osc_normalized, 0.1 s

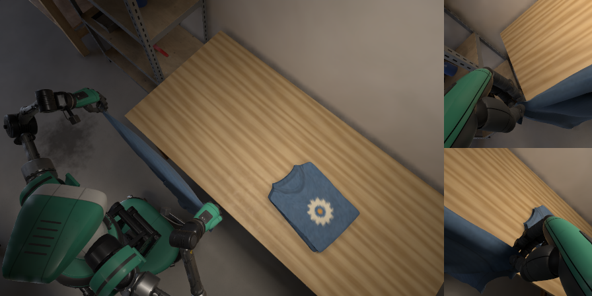R 433 -298 1081, -2 0 -100, 100 0 -2, 0, tips 16 44 122, 20 59 126, 3 58 126, -12 51 121, -28 53 109. L 439 291 1120, -1 -1 -100, -100 -1 1, 0, tips 16 -49 121, 22 -61 126, 4 -56 124, -13 -53 121, -28 -55 109. Base. Camera 418 -383 2077, 23 21 -95, 67 -74 0

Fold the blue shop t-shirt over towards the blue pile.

[0.004, 0.000, -0.056, 0.000, 0.000, 0.000, 0.99, 0.000, 0.000, 0.000, 0.000, 0.000, 0.000, 0.000, 0.000, 0.000, 0.000, 0.000, 0.000, 0.000, 0.000, 0.000, 0.001, 0.000, -0.056, 0.000, 0.000, 0.000, 1.00, 0.000, 0.000, 0.000, 0.000, 0.000, 0.000, 0.000, 0.000, 0.000, 0.000, 0.000, 0.000, 0.000, 0.000, 0.000, 0.000, 0.000, 0.000]
